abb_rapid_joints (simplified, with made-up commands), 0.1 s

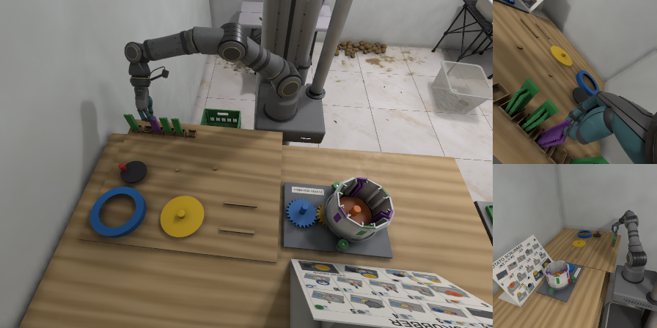R joints 69 42 -20 65 52 77 -97, 240 -488 942, 0 0 -100, 100 -2 0, 0, tips 12 31 104, 20 44 105, 5 44 105. Torso joints 479. Base. Camera 830 -87 1621, -53 -4 -85, -8 100 0
MoveAbsJ [69.5,41.8,-20.4,64.7,52.2,77.1,-96.9], v10, fine, tool0;
g_MoveTo 0.2;
Set_thumb [12.4,31.5,104.2];
Set_index [19.9,44.3,105.2];
Set_middle [4.9,44.2,105.5];
Set_torso [479.5];
Set_base [0.0,0.0,0.0];

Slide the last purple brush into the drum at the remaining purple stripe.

MoveAbsJ [69.7,40.9,-20.8,60.9,51.4,80.6,-93.6], v200, fine, tool0;
g_MoveTo 0.0;
Set_thumb [14.3,48.9,97.3];
Set_index [17.9,36.1,101.6];
Set_middle [4.7,36.1,101.2];
